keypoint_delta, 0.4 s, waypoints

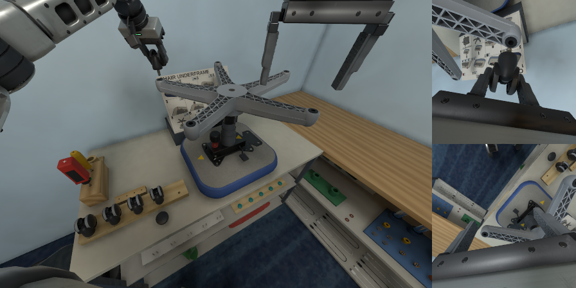R 145 89 253, 0 100 0, -98 0 17, 110. L -209 135 587, 8 85 53, -99 1 14, 47. Base. Head 10 44. Camera 614, 0 69 72, 100 0 0

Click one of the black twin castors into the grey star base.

R500500500 L498509494511499501491499503 B500500500 E500500
